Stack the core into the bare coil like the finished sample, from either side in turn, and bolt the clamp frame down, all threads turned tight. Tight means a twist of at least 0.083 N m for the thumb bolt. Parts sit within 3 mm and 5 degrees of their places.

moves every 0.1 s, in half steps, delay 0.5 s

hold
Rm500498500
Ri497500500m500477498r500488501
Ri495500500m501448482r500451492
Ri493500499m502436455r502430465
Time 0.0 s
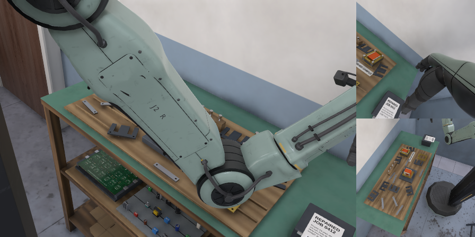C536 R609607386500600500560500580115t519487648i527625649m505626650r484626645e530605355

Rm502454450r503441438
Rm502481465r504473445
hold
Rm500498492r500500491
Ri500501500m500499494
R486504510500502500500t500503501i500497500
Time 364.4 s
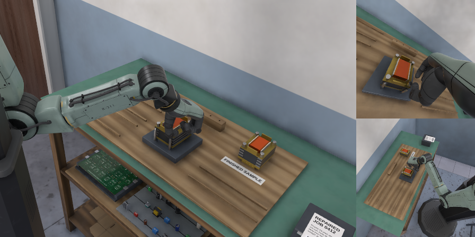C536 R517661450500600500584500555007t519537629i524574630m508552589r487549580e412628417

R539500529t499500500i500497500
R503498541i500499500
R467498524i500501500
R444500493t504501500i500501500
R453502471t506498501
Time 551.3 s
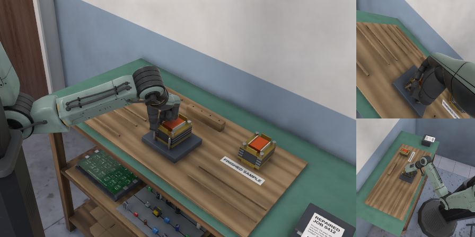C536 R500663461500600500542499591000t523543627i525569630m508552581r486549572e410628417

Rt502514493
hold
hold
hold
Rt509513494
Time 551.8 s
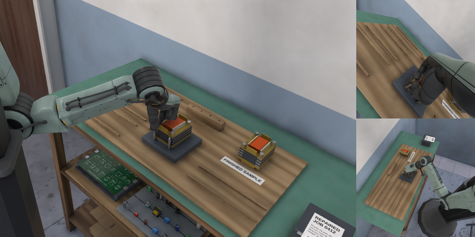C536 R500663461500600500542499591000t523543627i524569630m508553576r486551568e410628417

hold
R498500499501500502500
Rt508513493
hold
Rt507513493
hold
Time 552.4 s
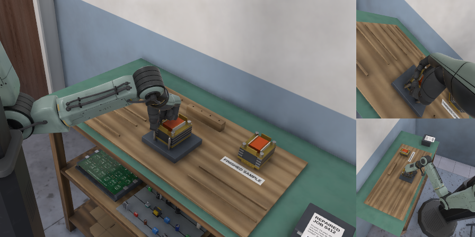C536 R501663461501600501542499591000t525543628i528568631m508554576r486552567e410628417

hold
hold
Rt500503498i500493496
Rt495493504i500502501
R498500494500500500500t495490505i500503501
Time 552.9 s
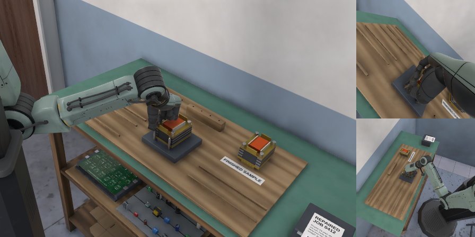C536 R501663461500600501542499591000t531543628i528568631m508554576r486552567e411628417

hold
Rt496493503i500502500
hold
R500500500t499496500i500503499
Rt500498500i501503499
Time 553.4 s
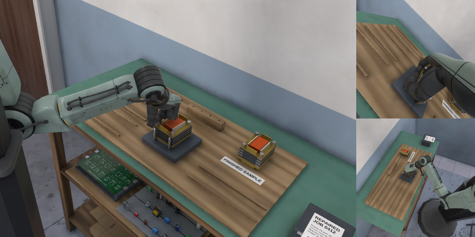C536 R500662461500600501542500591000t536549624i528568631m508554576r486552567e411628417

Rt500499500m500500501r500500501
Rt496500501i498502500m500499506r500498505
R500498500t494500501i497501500m500499507r500497508
R500496500t493499501i496501500m500500507r500497508
R501486502i497500500m500500507r500499506
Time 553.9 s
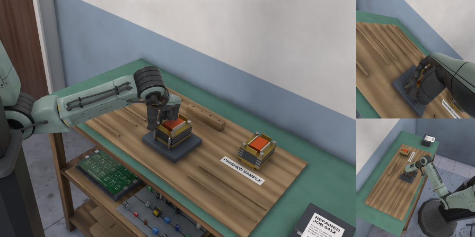C536 R501663461500600501542500591004t531540628i528572631m508554576r486552567e411628417

R501472502500502500500m500499506r500500504
R509468512500510500500t499500500m500499505
R524474529500522500500t499500500
R537484546500532500500r500500501
R547494558500540500500
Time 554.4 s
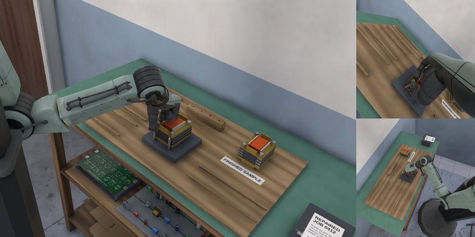C536 R500662461500600501542500591006t524539629i525574630m508553584r486548576e411628417

R544506554500538500500
R531516539499528498500
R518524522501516498500
R506528507501508498500
R500524500
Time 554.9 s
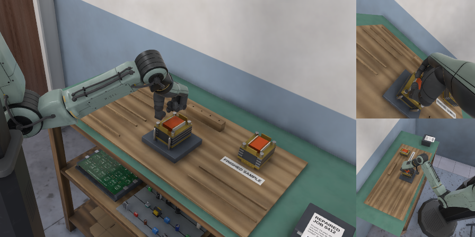C536 R507655468500600500559500581006t523538629i524574631m508552590r486548579e414627420

R498516499
R500508500
R500504500
hold
hold
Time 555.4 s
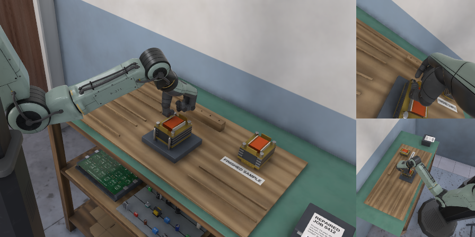C536 R513661475500600500573500568006t523538629i524574631m508552590r486548580e417626423

hold
Rt499500500
hold
Rt500503500i500497500
Rt500505500i500495500
Ri500495500
Rt500504500i501495500
Rt500501498i501497498
Rt501507495i502492495m500500497r500500497
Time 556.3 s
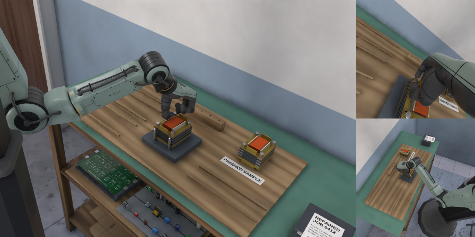C536 R513663476500600500573499568006t522539629i524574631m508552590r486548580e416627423

Rt501510494i502490494m500499496
Rt500505497i500495497r500500496
R499498498500504500500t500506498i500494498m500500496r500500496
R499498498500510500500m500500496
R501498496500512500500i501494497m500500496r500501497
Rm500500496r500501497
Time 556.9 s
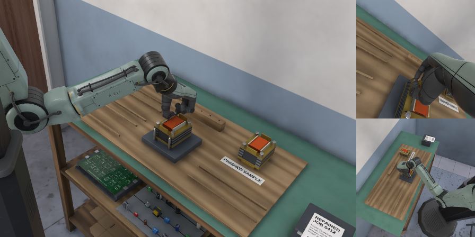C536 R513663475500600500573500568000t523542628i525569630m508552589r486548579e416627423

Rt501507497i502492496m500500496r500501497
Rt501509496i502490495m500500496r500501497
Rt501511495i502489494m500501497r500501497
Rt501512494i502487493
Rt501513493i502486492m500502499r500501498
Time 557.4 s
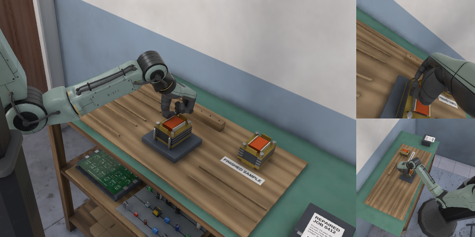C536 R513663475500600501577500564000t523543628i524569631m508552582r486549573e415627423

Rt501514492i503485491m500502499r500501499
Rm500501499
hold
hold
Rt509513493
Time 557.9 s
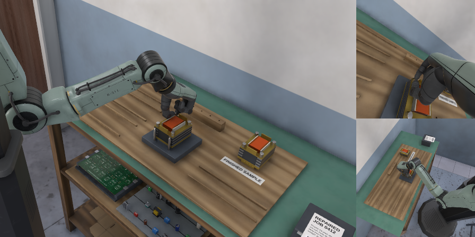C536 R513663475500600500578500563000t523544628i524569631m508553577r486550568e415627423

hold
Rt509513493
R498500501t507513493
Rt507512493
hold
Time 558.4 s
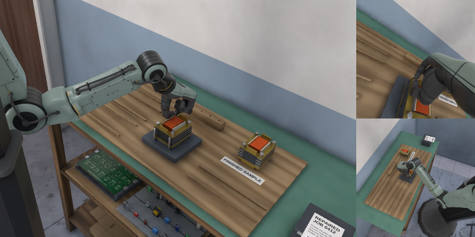C536 R513663475500600500578499563000t523544628i525569631m508554576r486551567e415627423

hold
hold
hold
Rt501506497i501493496
Rt496497502i500501500
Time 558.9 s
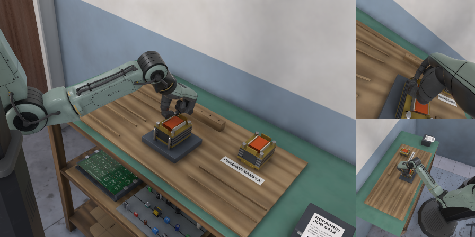C536 R514663475500600500578500563000t532543628i525568630m508554576r486551567e415627423

Rt496495503
R496500499t496495502i500501500
Rt498496501i500501500
Rt499497500
Rt500497500i500502499
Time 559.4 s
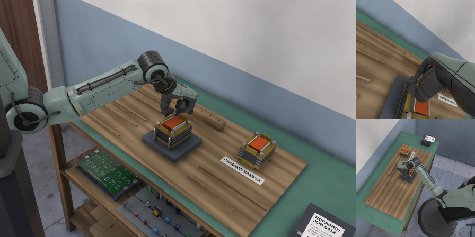C536 R514662475500600500578500563000t537547625i525567630m508554576r486551567e415627423

Rt500499500i500502499
Ri500502499
Ri500501500
R500500500500496500500t497499501i500502501m500499505r500499504
R499500502500488500500t493499501i499501501m500498508r500499506
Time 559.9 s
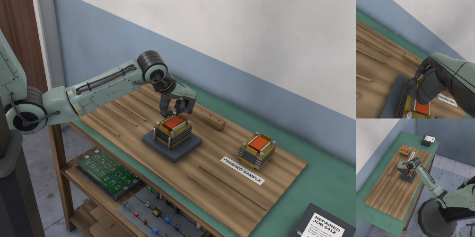C536 R513662475500600500578500563002t532541628i525571631m508554576r486551567e415627423

R499498502500488500500t492499501m500498509r500499506
Rm500500507r500499506
R500500500t497499500m500501506r500499506
Rt498499500r500499505
hold
Rt499504500i500496500
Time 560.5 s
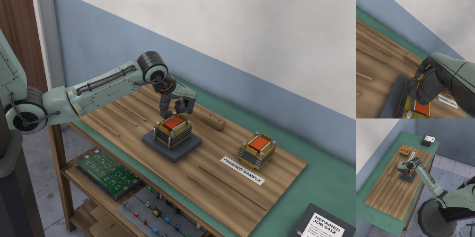C536 R513663475500600500575500566005t529539628i525574631m508553580r486550571e415627423

Rt499505500i500495500
Ri500495500
Rt500503500i500499500
Rt500501499i501497498
Rt501507496i502491495m500500497r500500497
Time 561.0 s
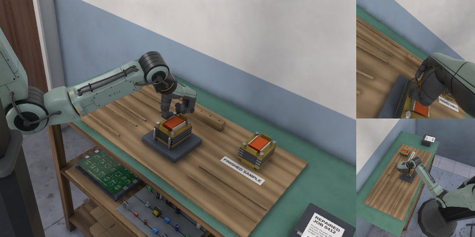C536 R513662475500600500573500568006t523539629i524574631m508553589r486549579e416627423

Rt501513493i503486492m500500496
Rt501510495i502489494r500500496
R499498498500504500500t500505498i501494497m500500496r500500497
R499500498500510500500t500505497i500493496m500500496r500500497
R501500498500512500500i501493496m500500496r500501497
Rt501507496i502492495m500500496r500501497
Rt501509496i502490495m500500496r500501497
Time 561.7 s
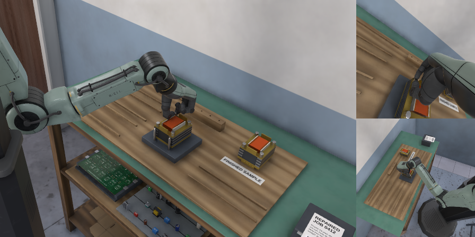C536 R513663475500600500573500568000t523543628i525569630m508553587r486549577e416627423

Rt501510495i502489494r500501497
Rt501508496i501490495m500501497r500501497
Rt501510495i502489494r500501497
R499498498t501512494i502488493m500501498r500501498
Rt502513493i503486492
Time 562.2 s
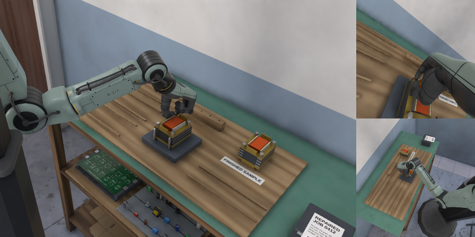C536 R513663475500600500578500563000t523543628i525569630m508553581r486550572e415627423

hold
Rt502514493i503485492
hold
hold
hold
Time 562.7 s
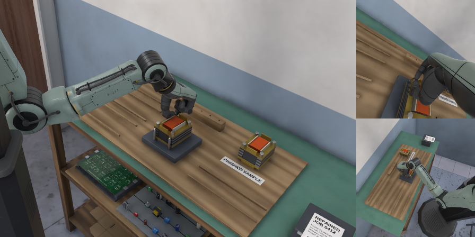C536 R513663475500600500578500563000t523543628i524569630m508554576r486551568e415627423

hold
hold
Rt509513493i499485491
hold
Rt509513493
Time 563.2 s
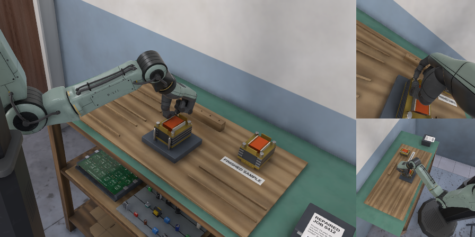C536 R513662475500600500578500563000t523544628i528569631m508554576r486552567e415627423

Rt508513493
Rt508513493
hold
hold
hold
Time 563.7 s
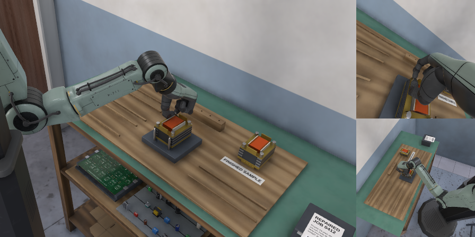C536 R514662475500600500578500563000t527543628i532568631m508554576r486552567e415627423

hold
Rt503507497i497493496
Rt499500500i500499500
Rt499499500i500501500
Ri501502500
Rt500497500
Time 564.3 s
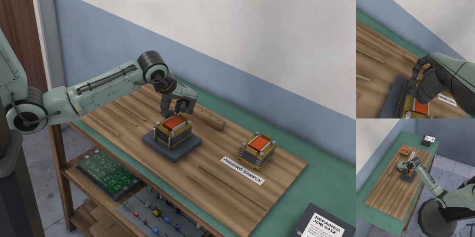C536 R514662475500600500578500563000t532543628i532567631m508554576r486552567e415627423

Rt500497500i501502500m500500501r500500501
Rt496496501i497505500m500499506r500498505
Rt496498501
Rt494499501i494503500m500500507r500498507
Rt495500500i495501500m500499506r500499506
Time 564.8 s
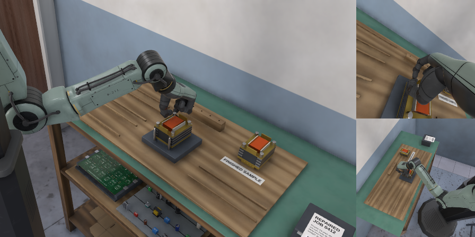C536 R513662475500600500578500563000t531542628i532569631m508554576r486552567e415627423

R500498500t496500500m500499506r500499506
R500494500i498500500m500499505
R502484499500498500500t498500500i498500500
R503472497500496500500t499500500r500500501
R510468491500486500500
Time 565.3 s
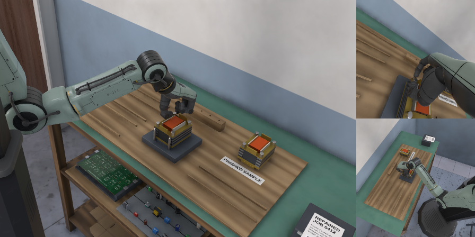C536 R513662475500600500578500563006t526539629i528574631m508553583r486549574e415627423

R524474481500468500500
R537486469500452500500
R544496465500442500500
R543506467501446502500
R532514475501458502500
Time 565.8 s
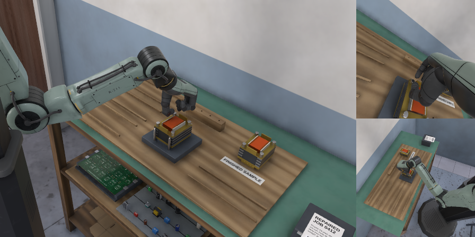C536 R514658475500600500576499565005t522539629i524574631m508552589r486548579e416627423

R519520485500474500500
R507526494
R499524498500498500500
R498518499
R500510500
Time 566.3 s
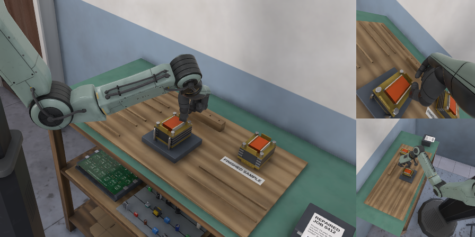C536 R524656466500600501539499592005t522539629i524574631m508552589r486548579e433621422

hold
R500500500
hold
hold
Rt500503500i501497500
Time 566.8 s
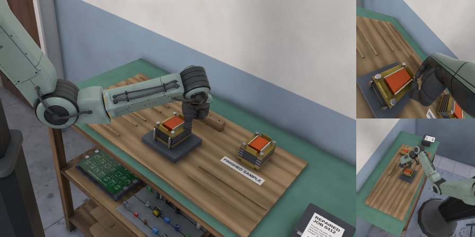C536 R525662465500600501531499595005t523539629i524574631m508552589r486548579e437619421

Rt500505500i501495500
Ri501495500
Rt500503500i500498500
Rt500503498i500496497m500500499r500500499
Rt501509495i502490494m500500497r500500497
Rt502514492i503485491m500500496r500500496
Rm500500496
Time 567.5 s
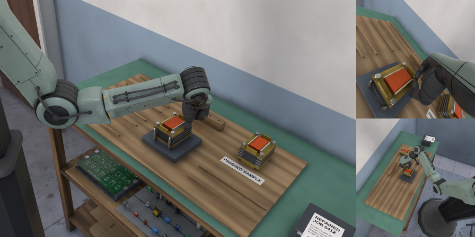C536 R525663465500600501531499595001t523542629i525571631m508552589r486548579e437619421

R500498500500504500500t502514493i503485492m500500496r500500497
R501498498500510500500m500500496r500500497
R499498498500512500500m500500496r500501497
Rt501515492i497485491m500500496r500501497
hold
Rm500500497r500501497
R502500499500500500500
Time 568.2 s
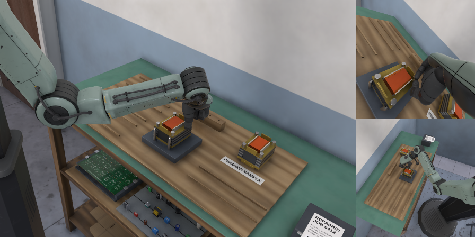C536 R526663465500600501532499595000t523544628i526569630m508552584r486549575e437619421

Rm500501498r500501497
hold
hold
Rt510514492m500501499r500501499
hold
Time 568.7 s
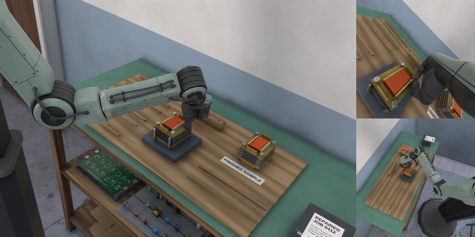C536 R526662465500600501537499593000t521544628i524569631m508552578r486550571e436620421

hold
Rt509514492
hold
R496500499t508514492
hold
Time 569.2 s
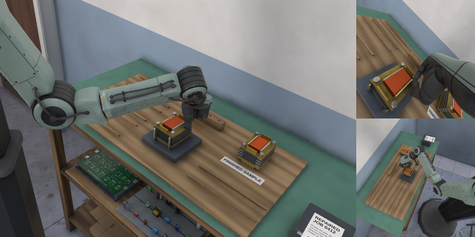C536 R526662465500600501537499593000t522544628i524569631m508554576r486551568e436620421

hold
hold
Rt505507497i502492496
Rt499500500i500499500
Rt499499500i500501500
hold
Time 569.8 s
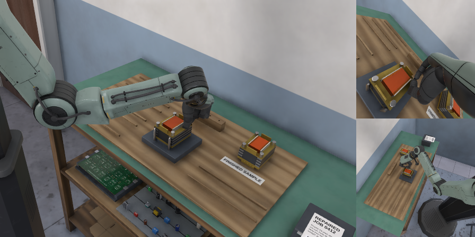C536 R526662465500600501537499593000t529543628i525568631m508554576r486552567e436620421

Rt500499500i500501499
Rt501498500
Rt501496500i500503499
Ri499503500
Rt500499500
Rt497500500m500499505r500498505
R500500500500496500500t495501500m500498508r500499506
R499500502500488500500m500498509r500499506
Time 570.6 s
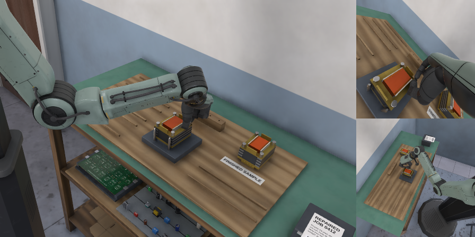C536 R526662465500600501537500593002t528541628i525571631m508554576r486552567e436620421

R499498502500488500500t497500501m500500507r500499507
Rt498500501m500500506
Rm500500503r500499505
Rt499500500m499500502
hold
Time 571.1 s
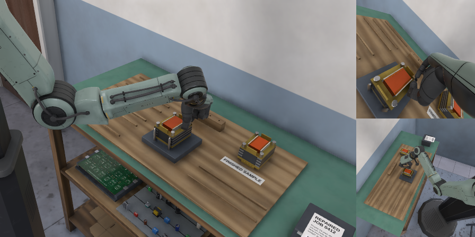C536 R526663465500600501537499593006t527539628i524574631m508553578r486550570e436620421

Rt499503500i500496500
Rt500505500i501495500
Ri501495500m500500501
Rt500500499i501495500
Rt501504497i501495497m500500499r500500499
Rt501510494i502490493m500500496r500500496
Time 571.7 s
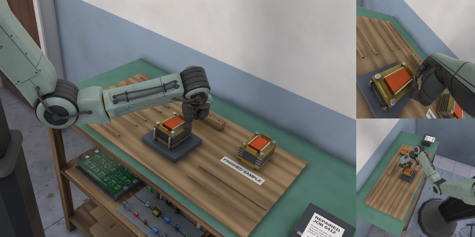C536 R525662465500600501531500595005t523539629i524574631m508552589r486549579e437619421

Rt502515492i503486491
Rm500500496r500500496
R498500499500504500500t502515493i502485492m501500496r500500497
R498500499500510500500r500500497
R496500499500512500500m500500496r500501497
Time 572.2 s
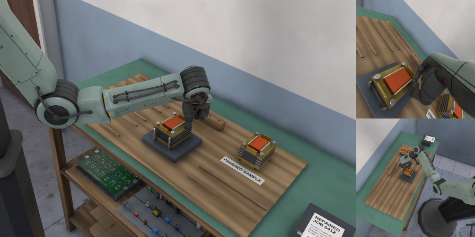C536 R526662465500600501531499595000t522542628i525569631m508552589r486549579e437619421

Ri492487492m500500496r500501497
hold
Rm500500497r500501497
Ri503484490m500501497r500501497
hold
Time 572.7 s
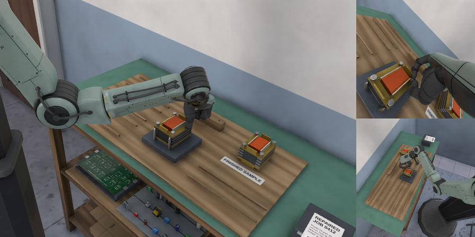C536 R527662465500600500537500593000t525543628i535567631m508552582r486549573e437619421

hold
hold
hold
Rt510513493i499485491m500501499r500501499
hold
